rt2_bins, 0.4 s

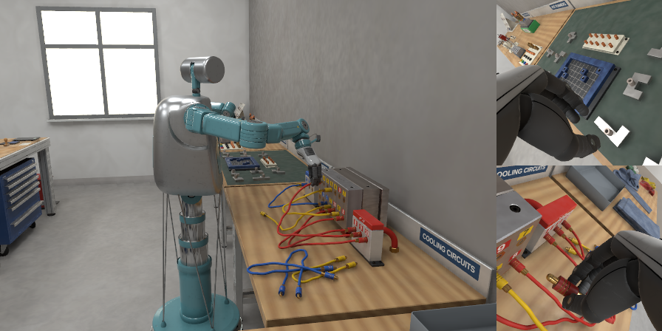R 480 -389 216, 9 5 -100, 10 -99 -4, 10, tips 14 33 124, 21 58 125, 4 57 125. L 274 505 238, 0 0 -100, -34 -94 0, 28, tips 15 -25 124, 21 -68 125, 4 -69 125. Base. Camera 20 -1791 622, 14 96 -23, 99 -14 -1

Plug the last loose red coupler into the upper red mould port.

0 141 128 86 129 127 105 255 128 128 128 128 128 128 128 128 128 128 128 128 128 128 128 180 128 128 128 128 128 128 128 128 128 128 128 128
